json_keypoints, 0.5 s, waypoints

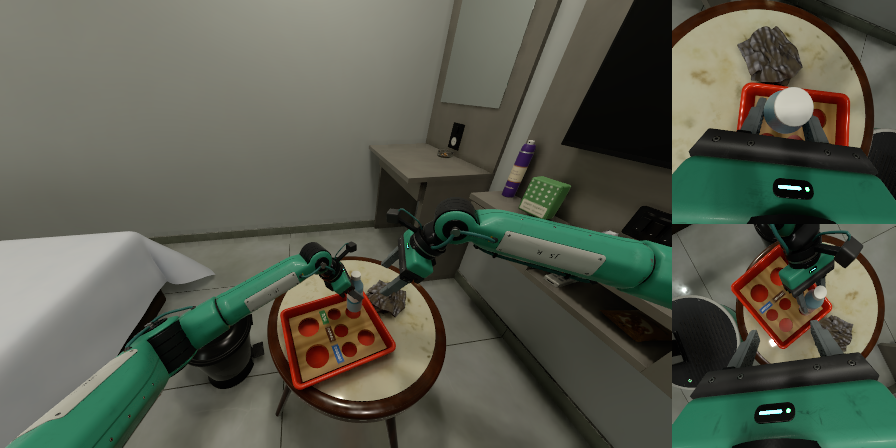R 540 -125 788, 17 47 -86, 98 -18 10, 76. L 649 -65 617, 17 -57 -80, -95 -30 1, 51. Base. Head 0 32. Camera 145 -2 1182, 85 0 -53, 0 -100 0
{"right": {"points": [519.3, -181.3, 891.4, 492.9, -116.0, 783.0, 586.8, -133.2, 792.3]}, "left": {"points": [628.7, 3.5, 712.8, 615.3, -76.0, 617.1, 683.1, -54.8, 616.4]}, "base": [0.0, 0.0, 0.000], "head": [-0.001, 0.551]}

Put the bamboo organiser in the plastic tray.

{"right": {"points": [488.1, -210.8, 944.8, 486.3, -135.4, 839.9, 568.1, -185.0, 846.6]}, "left": {"points": [630.1, 0.9, 709.9, 621.8, -77.2, 614.2, 680.4, -59.1, 613.9]}}
